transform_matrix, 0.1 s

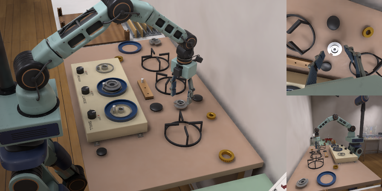R 631 103 60, 0 0 -100, 51 -86 0, 79. Base. Camera 125 -1054 966, 22 78 -59, 96 -27 0
matrix: 0.861 0.509 0.003 0.631 0.509 -0.861 0.005 0.103 0.005 -0.002 -1.000 0.060; gripper: 0.079
base: 0.000 0.000 0.000

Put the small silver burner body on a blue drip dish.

matrix: 0.861 0.508 0.002 0.630 0.508 -0.861 0.005 0.101 0.004 -0.003 -1.000 0.045
